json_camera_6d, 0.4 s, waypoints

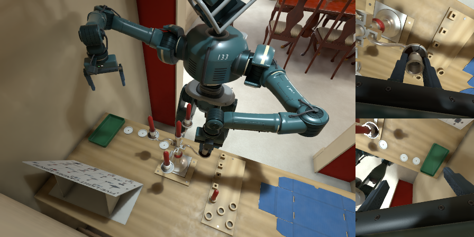R -285 -139 782, -1 64 77, -97 19 -17, 110. L 122 134 831, -5 63 77, 98 18 -9, 30. Base. Camera 961, 1 -64 -77
{"right": {"position": [-0.285, -0.139, 0.782], "rotation": [0.255, 0.745, -0.617, -0.967, 0.187, -0.175], "gripper": 0.110}, "left": {"position": [0.122, 0.134, 0.831], "rotation": [0.199, -0.751, 0.630, 0.979, 0.182, -0.093], "gripper": 0.030}, "base": [0.000, 0.000, 0.000]}

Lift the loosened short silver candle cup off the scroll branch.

{"right": {"position": [-0.285, -0.139, 0.782], "rotation": [0.255, 0.745, -0.616, -0.967, 0.187, -0.174], "gripper": 0.110}, "left": {"position": [0.122, 0.131, 0.828], "rotation": [-0.657, -0.601, 0.456, 0.753, -0.486, 0.444], "gripper": 0.021}, "base": [0.000, 0.000, 0.000]}
